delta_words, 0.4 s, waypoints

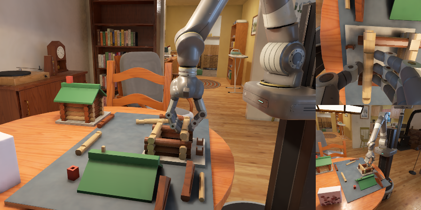R 100 280 752, 0 100 0, -98 0 19, 18, tips 0 -22 175, 30 19 178, 0 19 177, -30 19 178. Base. Camera 404, 0 27 96, 100 -2 0

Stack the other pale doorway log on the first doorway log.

R right 1 down 4 tipaway 0 close 14t500514495i500492497m500493498r500492497 B500500500
